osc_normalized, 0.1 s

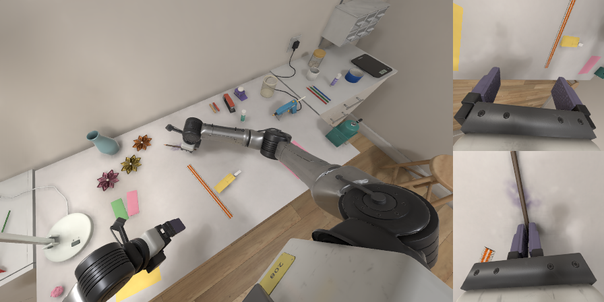R 600 -148 19, 28 20 -94, 60 -80 0, 7. L 310 99 157, 1 -43 -90, 0 -90 43, 94. Base. Camera 207 -43 673, 34 -31 -89, -68 -73 0

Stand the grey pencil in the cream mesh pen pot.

[0.001, -0.016, 0.079, -0.010, 0.009, 0.014, 1.00, 0.000, 0.000, 0.000, 0.000, 0.000, 0.000, -1.00, 0.000, 0.000, 0.000]
